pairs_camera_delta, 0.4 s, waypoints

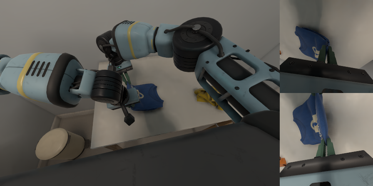R -67 -59 513, 29 70 66, -94 32 7, 7. L -42 55 432, 20 33 92, -95 28 10, 8. Base. Head -11 54. Camera 1281, 0 -58 -81

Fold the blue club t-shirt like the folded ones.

R: position x=-24 y=+23 z=+22 rotation rx=+0.5 ry=+0.1 rz=-0.7 grip=-3 | L: position x=-24 y=+25 z=+21 rotation rx=+0.0 ry=+0.4 rz=-0.3 grip=-2
